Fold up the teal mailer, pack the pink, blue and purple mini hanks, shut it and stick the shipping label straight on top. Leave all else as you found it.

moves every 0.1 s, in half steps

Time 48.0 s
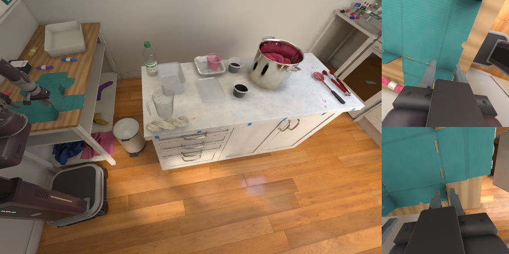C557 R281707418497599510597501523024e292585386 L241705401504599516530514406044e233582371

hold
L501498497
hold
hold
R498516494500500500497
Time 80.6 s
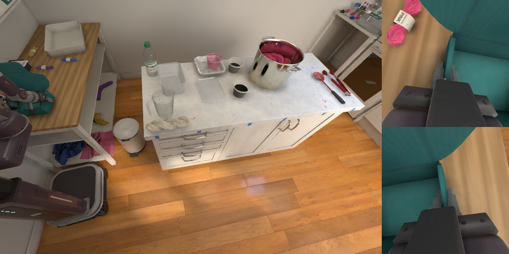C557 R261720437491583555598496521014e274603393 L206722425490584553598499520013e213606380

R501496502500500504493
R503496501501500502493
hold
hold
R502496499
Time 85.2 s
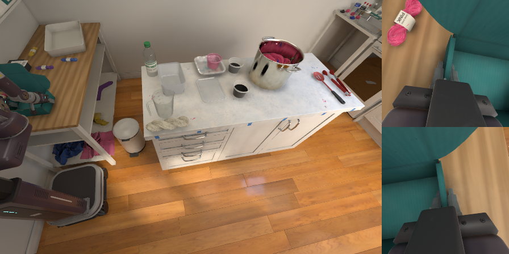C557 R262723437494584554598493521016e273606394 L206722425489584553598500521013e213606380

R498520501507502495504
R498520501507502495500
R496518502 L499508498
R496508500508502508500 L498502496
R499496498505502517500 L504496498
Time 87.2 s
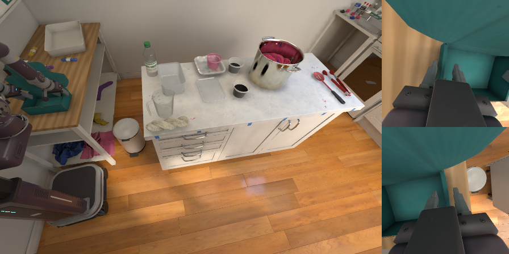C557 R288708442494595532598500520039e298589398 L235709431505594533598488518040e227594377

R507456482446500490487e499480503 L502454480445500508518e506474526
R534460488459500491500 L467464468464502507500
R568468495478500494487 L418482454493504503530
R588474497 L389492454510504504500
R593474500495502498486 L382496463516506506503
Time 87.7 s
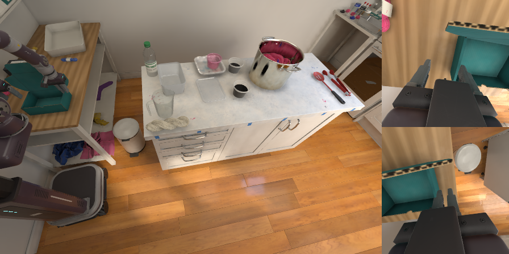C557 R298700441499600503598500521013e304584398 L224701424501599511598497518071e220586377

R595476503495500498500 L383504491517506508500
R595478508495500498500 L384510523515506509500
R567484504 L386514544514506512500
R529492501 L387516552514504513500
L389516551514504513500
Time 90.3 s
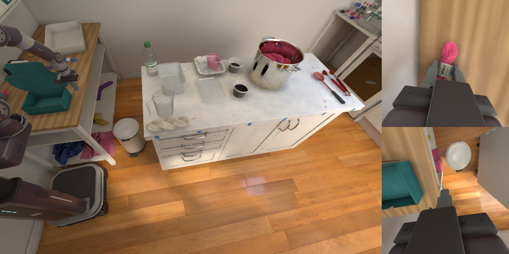C557 R320695442500600500598500520000e315583398 L172724444488593534599509511033e193614385

L499502498500500500490
L499502498500500500490
L497504499500500500490
L499502498500500500490
L499502498500500500490
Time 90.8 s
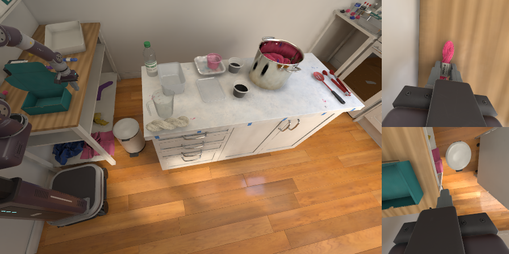C557 R320695442500600500598500520000e315583398 L172724444488593534599509510025e193614386

L499502498500500500490
L499502498500500500490
L499502498500500500490
hold
L500476496
L501430493
L509400485499498498500
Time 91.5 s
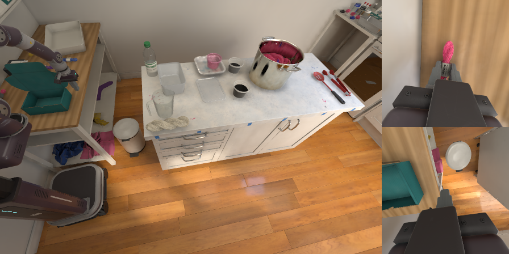C557 R319695442500600500598500520000e315583398 L172718444488593534599509510023e194608384

L520398476500496496500
L545422463500490494500
L575454446499482487500
L597478433499476483500
L610488425500472480500
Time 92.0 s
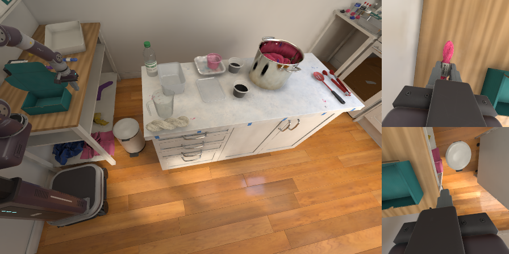C557 R320695442500600500598500520000e315583398 L187700432491594534597501523023e202588376

L617492429500472478500
L621494438498472479500
L626496464495472478500
L631496497495472478500
L637496520494472476500
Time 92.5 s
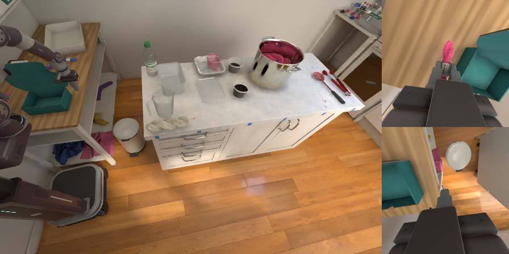C557 R320694442500600500598500520000e315583398 L215699419499595531588486546023e219581374

L640496534493472479500e574514510
Re502494510 L624500537497474482500e542514495
Re500492511 L596506531501480487500e552530504
L570512521504486490500
L540512513503492492500
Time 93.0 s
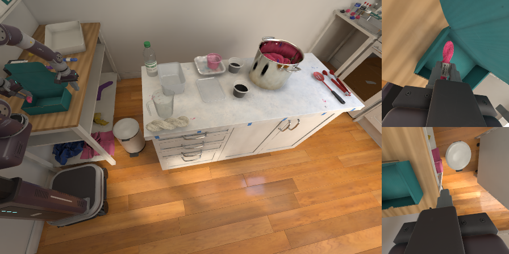C557 R320695442500600500598500520000e315582399 L246702428507595529571475565023e233586377

L520506507
hold
hold
hold
hold
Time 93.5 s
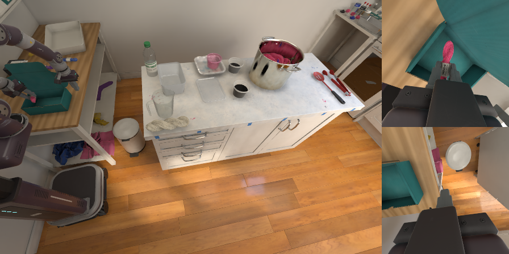C557 R320695442500600500598500520000e315582399 L249703429508595530570473566023e235587378

L501546502494498502500
L500592506488498503500
L499594509490500502500
L497568508496500502510
L496536502
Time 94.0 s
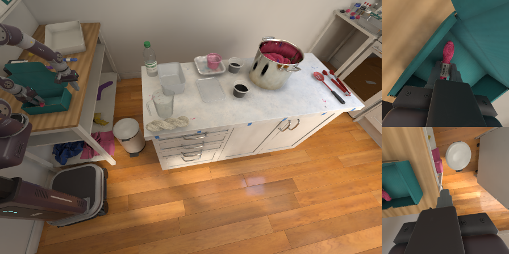C557 R320695442500600500598500520000e315582399 L249721431506597523570480568033e237603385

L498516494502500499513
L498502496
L498490496500500500500
L502456488492500501500
L503418477484500504500
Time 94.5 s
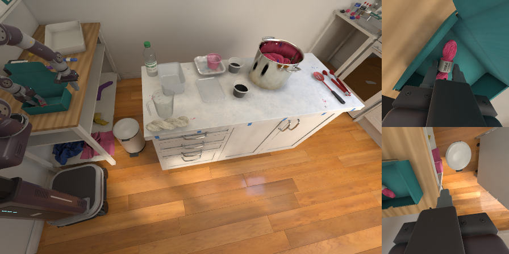C557 R320695442500600500598500520000e315582399 L249716430505598520570482569038e237601385

L498406468483502505500
L487412464484506504500
L459440450487512505500
R493498494 L431468434490520507500
R464500467500498500500 L414484426492524506500
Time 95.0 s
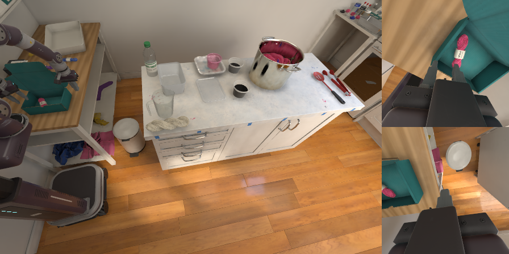C557 R318695441500600500598500520000e315582399 L239700417502600509578493562038e232584377

R434502437500496500500 L410490421493524505500
R420502423500494500500 L409492419493526505500
R419504421500494500500 L409490419493526505500
R420504423500494500500 L408490422493526505500
R420504423498494501500 L408490422493526505500
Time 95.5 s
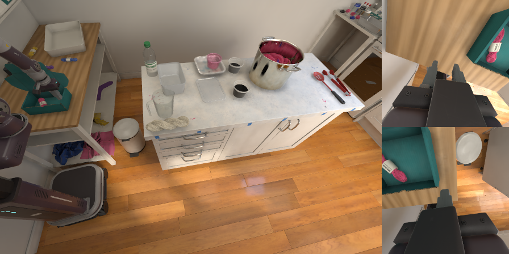C557 R297696421501600500597499525000e303576391 L215698396501600504591498541038e217576369

R427504429499494503500 L416492425494524502500
R437504438 L427492435494520502500
R455502456499496503500 L448494455494514502500
R475500476 L473496477496508502500
R491500489 L492498491
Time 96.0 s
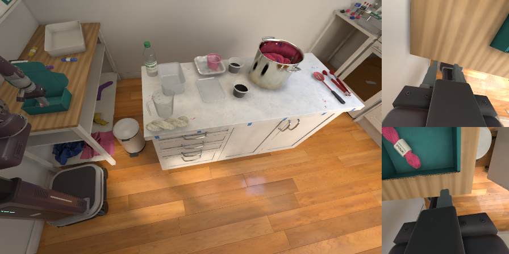C557 R285697409500600500596500529000e294575385 L201696384501600500596499528038e206572363

L498500496
hold
hold
hold
B497498499
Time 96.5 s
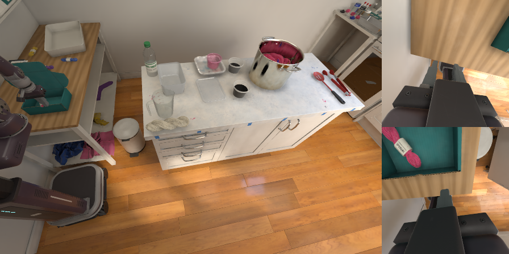C557 R285697409500600500596500529000e294575385 L201697384500600500596500528038e206572364

B492494498
B487490496
B481486494
B475482492
B471478491
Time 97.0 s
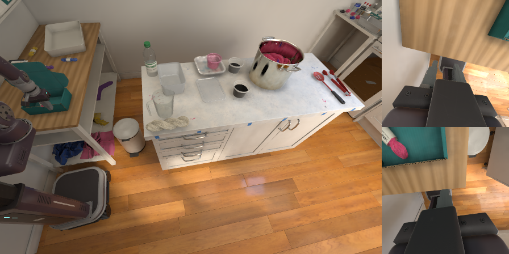C557 R294697402500600500596500527000e303575378 L210697379500600500596500527038e215572358

B466474489
B461471488
B457468487
B454466486
B450464484
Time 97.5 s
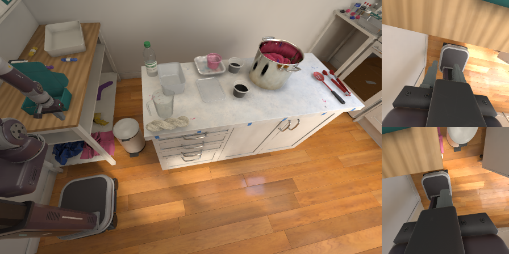C557 R323697382500600500598500522000e328575359 L238697363500600500598500522038e239572344

B447462483
B445460483
B444459483
B442457482
B442457482
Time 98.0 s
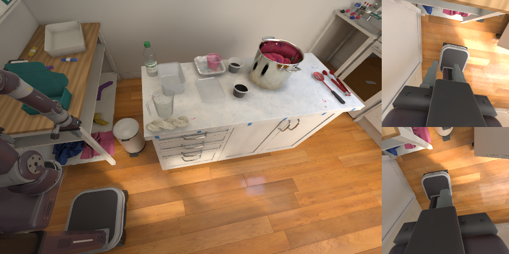C557 R357697354500600500599500515000e360575332 L271697341500600500599500515038e270572322

B443458482
B442457482
B444459483
B446460484
B448462484
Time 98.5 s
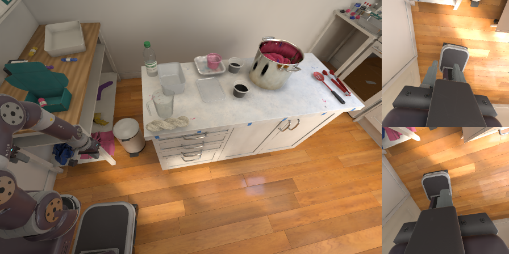C557 R390697325500600500600500509000e390575302 L302697317500600500600500509038e300572299

B450463484
B454466485
B457468487
B461471488
B466475489
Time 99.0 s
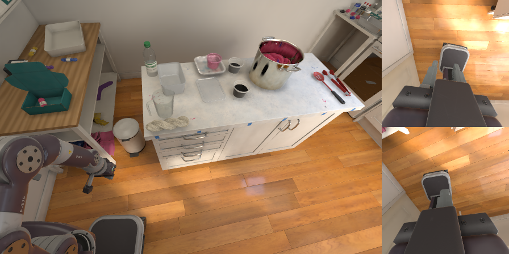C557 R413697300500600500600500504000e414575277 L326696297500600500600500503038e323572278

B470478491
B475482493
B481486494
B487490496
B492494498
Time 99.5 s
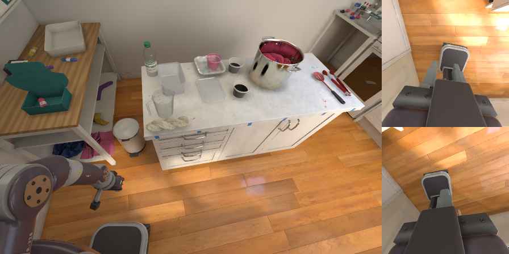C557 R424697288500600500600500501000e425575263 L336696287500600500600500501038e334572267

B497497499
B501496498
B504491497
L502498499 B506485496
B507479494
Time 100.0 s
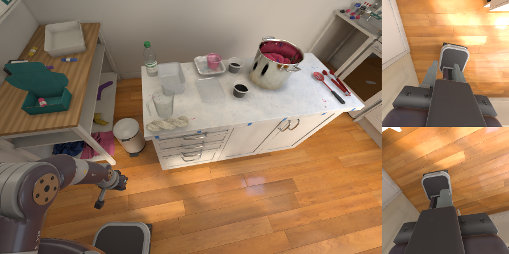C557 R429697290500600500600500500000e430575263 L341697289501600500600499500038e339572268

B509473492
B510467491
R502500499 B512462490
B514457488
B515453486
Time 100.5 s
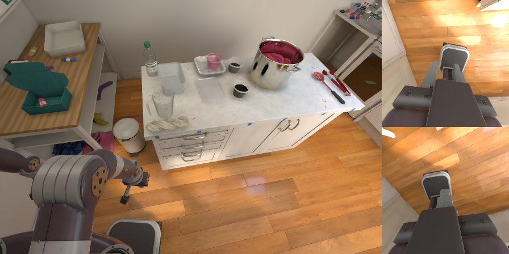C557 R452697294500600500600500496000e451575268 L365697297500600500600500496038e361572275

B516448485
B517444484
B518442484
B520438483
B520435482
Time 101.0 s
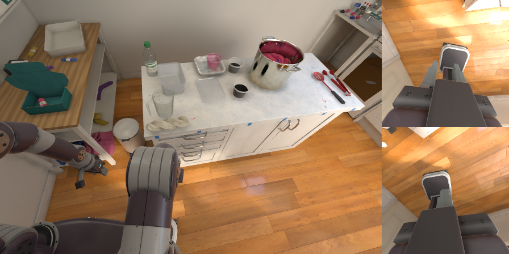C557 R490697299500600500599500490000e485575272 L403697307500600500599500490038e396572286

B521433481
B521431480
B522430480
B522430480
B522430480
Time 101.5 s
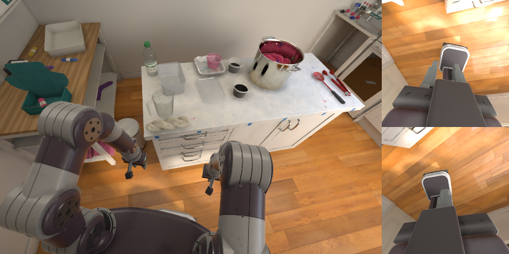C557 R535697301500600500598500483000e528575275 L449696316500600500598500482038e440572295

B521430480
B521431481
B521433481
B520436482
B519438482
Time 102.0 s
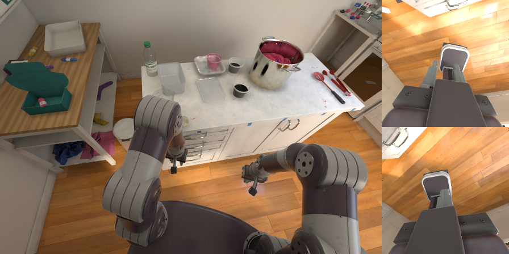C557 R579697301500600500597500475000e570575275 L494696322500600500597500475038e483572301

B518441483
B517445484
B517448485
B515452487
B513457488
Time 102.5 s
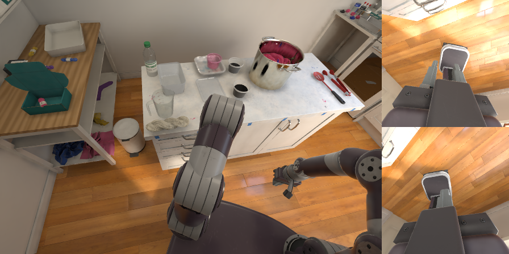C557 R613697298499600500595500470000e604575273 L529696324500600500595500470038e519572304

B512462489
B511468491
B509473493
B507479494
B505485495
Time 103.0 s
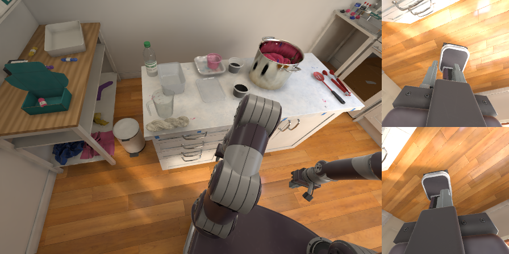C557 R630697296499600500595501467000e622575271 L547696324500600500594500467038e539572305

B503490497
hold
hold
hold
hold
